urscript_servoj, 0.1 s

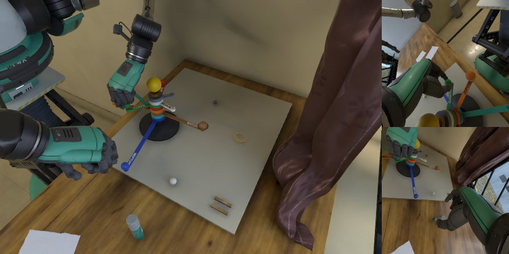R joints 67 35 -29 100 75 -94 -16, 542 -132 233, 0 0 -100, 49 87 0, 36, tips 15 12 124, 15 82 125, 6 43 74, -10 40 66, -22 39 59. L joints 113 63 -104 121 121 -59 -51, 394 110 147, 0 0 -100, 15 99 0, 4, tips 15 -34 124, 15 -62 125, 7 -45 62, -10 -43 56, -22 -42 51. Torso joints 191. Base. Camera 838 -269 641, -34 58 -74, 86 50 0
servoj([1.1766, 0.6069, -0.5074, 1.7373, 1.3111, -1.6491, -0.2764]) # right
rq_move(159) # right
set_thumb([0.015, 0.012, 0.124]) # right
set_index([0.015, 0.082, 0.125]) # right
set_middle([0.006, 0.043, 0.074]) # right
set_ring([-0.010, 0.040, 0.066]) # right
set_little([-0.022, 0.039, 0.059]) # right
servoj([1.9773, 1.0996, -1.8112, 2.1052, 2.1180, -1.0260, -0.8863]) # left
rq_move(245) # left
set_thumb([0.015, -0.034, 0.124]) # left
set_index([0.015, -0.062, 0.125]) # left
set_middle([0.007, -0.045, 0.062]) # left
set_ring([-0.010, -0.043, 0.056]) # left
set_little([-0.022, -0.042, 0.051]) # left
set_torso([0.191])
set_base([0.000, 0.000, 0.0000])

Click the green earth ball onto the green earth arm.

servoj([1.1775, 0.6069, -0.5070, 1.7382, 1.3114, -1.6499, -0.2756]) # right
set_little([-0.021, 0.039, 0.059]) # right
servoj([1.9761, 1.1005, -1.8119, 2.1061, 2.1172, -1.0258, -0.8869]) # left
rq_move(244) # left
set_thumb([0.015, -0.033, 0.124]) # left
set_index([0.015, -0.063, 0.125]) # left
set_ring([-0.010, -0.044, 0.056]) # left
set_little([-0.021, -0.042, 0.051]) # left
set_base([0.000, 0.000, -0.0004])
